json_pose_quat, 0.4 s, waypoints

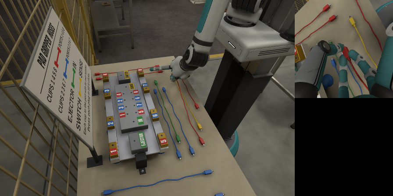R 382 67 107, 4 -62 -79, -5 79 -62, 17, tips 0 -14 147, 113 -37 129, 12 13 148, -12 13 148, -112 -37 129. Base. Camera 678 719 668, -16 -67 -73, -97 23 1
{"arm": {"position": [0.382, 0.067, 0.107], "rotation": [0.009, -0.030, 0.945, -0.326], "gripper": 0.017, "thumb": [0.000, -0.014, 0.147], "index": [0.113, -0.037, 0.129], "middle": [0.012, 0.013, 0.148], "ring": [-0.012, 0.013, 0.148], "little": [-0.112, -0.037, 0.129]}, "base": [0.000, 0.000, 0.000]}

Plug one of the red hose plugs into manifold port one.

{"arm": {"position": [0.377, 0.086, 0.152], "rotation": [-0.002, -0.043, 0.983, -0.180], "gripper": 0.002, "middle": [-0.008, 0.010, 0.140], "ring": [0.008, 0.009, 0.140], "little": [-0.113, -0.037, 0.129]}}
